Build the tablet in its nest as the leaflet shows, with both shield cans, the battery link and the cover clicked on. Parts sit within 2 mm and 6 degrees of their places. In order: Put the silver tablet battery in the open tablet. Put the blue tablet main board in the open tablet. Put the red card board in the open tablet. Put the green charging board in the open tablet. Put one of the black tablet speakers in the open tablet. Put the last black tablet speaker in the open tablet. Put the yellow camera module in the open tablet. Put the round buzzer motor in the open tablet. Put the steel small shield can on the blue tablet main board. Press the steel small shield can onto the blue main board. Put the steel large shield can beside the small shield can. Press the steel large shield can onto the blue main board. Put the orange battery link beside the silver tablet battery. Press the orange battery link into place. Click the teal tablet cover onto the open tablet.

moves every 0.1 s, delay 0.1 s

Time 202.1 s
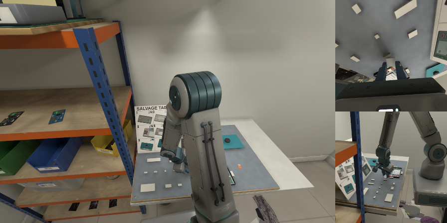C538 R532671349544590506523482596023e520535317

R550499510492480513500
R547500502492481512500
R538503493493484509500
R527508490495488506500
R515510492496493503500
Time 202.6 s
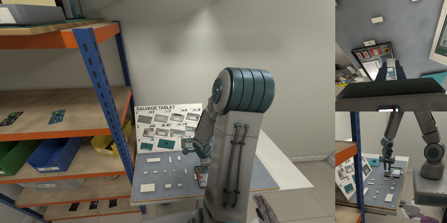C538 R553672351523597504495497600023e540534315

R507509496498497502500
R502506499499498501500
hold
hold
hold
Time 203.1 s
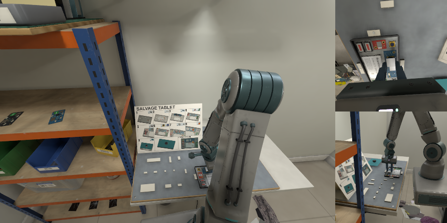C538 R556675350521598502490500599023e543536317

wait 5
R500503500
R500505500500501500500
R500506500
R500504500
R500502500
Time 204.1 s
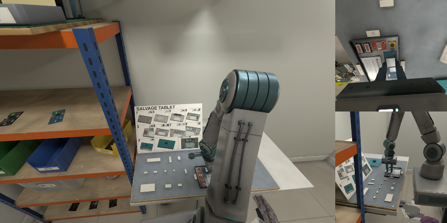C538 R556677349521598502490500600023e542537319

hold
hold
R500500500500500500510
R500500500500500500503
R500500499
hold
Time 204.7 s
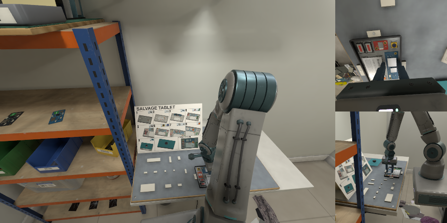C538 R557677349521598502490500600026e542537319

hold
hold
R500498500
R500495500
R499495500499500505500
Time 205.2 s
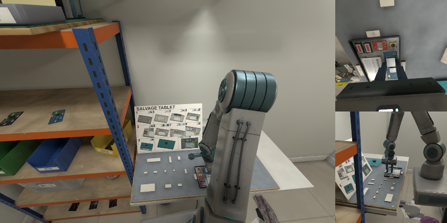C538 R556677349521598502490500600026e542536318

R497499500498500513500
R496502500498500519486e549505486
R497502500499500515500e536505489
R497500501
R498500501500500502500
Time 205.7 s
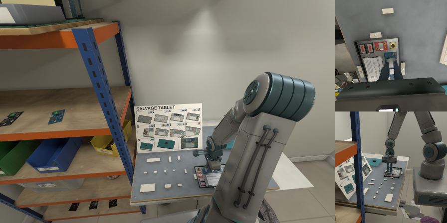C538 R555676349501600500490500600012e557537313

hold
R501502499
R500503499
R499505500
R500505500
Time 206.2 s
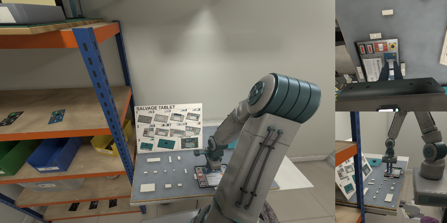C538 R555677349500600500491500600012e558538314

R500507500
R500510500
R500513500
R500514500
R500514500
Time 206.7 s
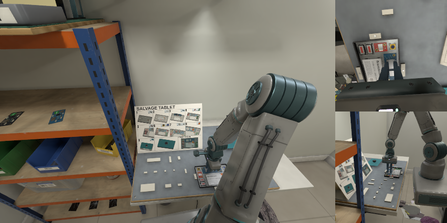C538 R555678350500600500490500600012e558538315

hold
hold
R500507500
R500500500
R501494500
R504488500500500500529
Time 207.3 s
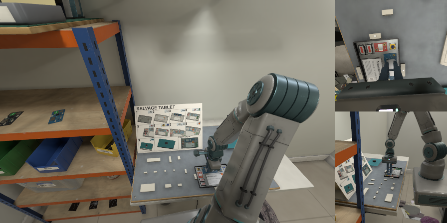C538 R555677349500600500491500600012e558538313

R518484502500502500500
R534485504500504500500
R548490506500507500500
R552495507500509500500
R555498507500511500500
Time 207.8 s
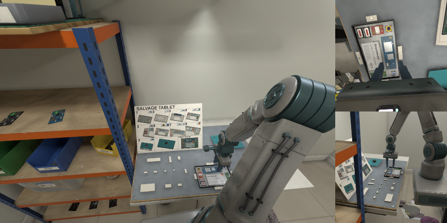C538 R572671352500600500499500600041e566537306

R555500507500511500500
R554501506500510499500
R549502506500509499500
R542503505500507499500
R533505504500505500500
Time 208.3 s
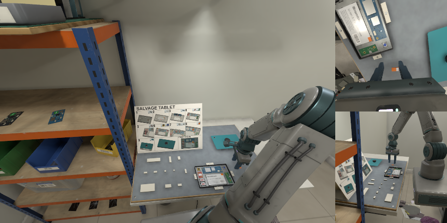C538 R597671355500600500515500599041e578543305

R521507503500503500500
R511507502
R504504501
hold
hold
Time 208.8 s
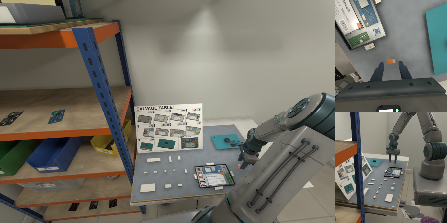C538 R603674356500600500518500598041e582546306

hold
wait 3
R500506500500500500494
R499512500
R499514501500499500500
R499511501
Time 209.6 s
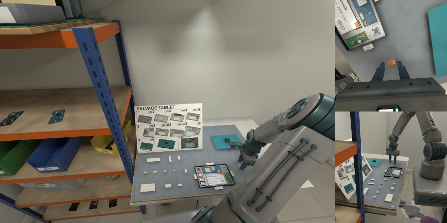C538 R602677356500600500517500598035e583548308

R500508500
R500506500
R500503500
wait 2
R500501500
R500501500500500500487
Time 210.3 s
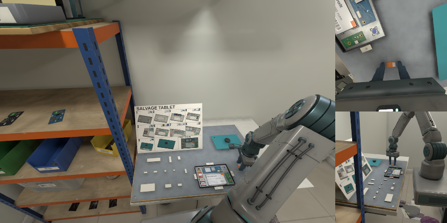C538 R603679357500600500517500599035e584549309

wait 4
R500501500500500500496
hold
hold
R499495500
R497488499
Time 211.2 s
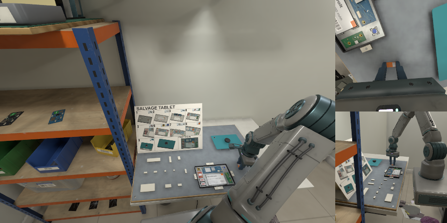C538 R602679356500600500517500599025e583549309

R486481495500497500500
R472479491500494500500
R459484488500491500500
R452491486500489500500
R450499485500488500500
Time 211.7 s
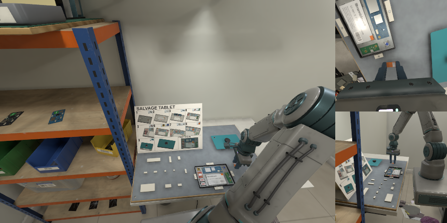C538 R588671352500600500506500600025e573540304

R453502486500489500500
R461506488500491501500
R471509491500494501500
R483510495500496501500
R491509497
